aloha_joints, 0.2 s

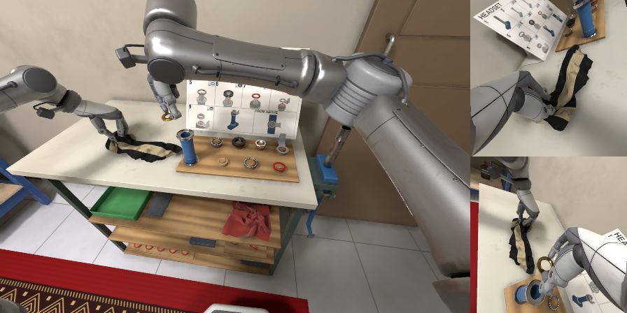R joints 99 18 -60 100 70 -83 60, 548 222 158, -1 -1 -100, 74 67 -2, 20, tips 15 25 122, 18 73 124, 7 48 68, -11 46 60. L joints 41 88 -30 103 110 -64 -26, 594 453 26, 0 0 -100, -64 77 0, 0, tips 18 -48 134, 28 -57 136, 7 -56 137, -11 -52 132. Torso joints 484. Base. Head 5 42. Camera 138 10 392, 74 6 -67, 9 -100 0
[0.711, 1.537, -0.515, 1.806, 1.915, -1.125, -0.460, 0.00, 0.018, -0.048, 0.134, 0.028, -0.057, 0.136, 0.007, -0.056, 0.137, -0.011, -0.052, 0.132, 1.730, 0.320, -1.051, 1.742, 1.219, -1.443, 1.052, 0.19, 0.015, 0.025, 0.122, 0.018, 0.073, 0.124, 0.007, 0.048, 0.068, -0.011, 0.046, 0.060, 0.484, 0.000, 0.000, 0.000, 0.088, 0.732]

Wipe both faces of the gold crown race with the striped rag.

[0.711, 1.537, -0.515, 1.806, 1.916, -1.125, -0.460, 0.00, 0.020, -0.067, 0.125, 0.021, -0.040, 0.130, 0.006, -0.046, 0.132, -0.011, -0.053, 0.132, 1.742, 0.184, -1.071, 1.537, 1.222, -1.306, 0.843, 0.05, 0.016, 0.034, 0.120, 0.019, 0.063, 0.121, 0.007, 0.048, 0.068, -0.011, 0.046, 0.060, 0.483, 0.000, 0.000, 0.000, 0.089, 0.731]
